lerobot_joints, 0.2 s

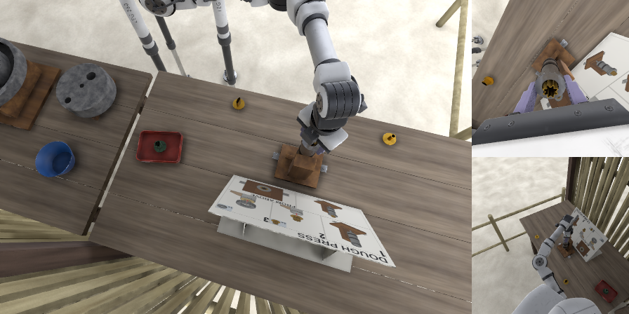R joints -76 100 83 75 82 99 58, 716 365 211, 0 0 -100, 86 52 0, 53. Torso joints 601. Base. Camera 939 178 901, -29 -3 -96, 11 99 -6
{"j1.pos": -75.9, "j2.pos": 100.4, "j3.pos": 82.9, "j4.pos": 75.1, "j5.pos": 81.5, "j6.pos": 99.1, "j7.pos": 58.3, "grip.pos": 48, "t1.pos": 601.0, "forward.pos": 0.0, "left.pos": 0.0, "turn_left.pos": 0.0}

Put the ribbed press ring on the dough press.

{"j1.pos": -75.5, "j2.pos": 99.6, "j3.pos": 82.2, "j4.pos": 74.4, "j5.pos": 82.4, "j6.pos": 100.1, "j7.pos": 85.3, "grip.pos": 39, "t1.pos": 601.0, "forward.pos": 0.0, "left.pos": 0.2, "turn_left.pos": 0.0}
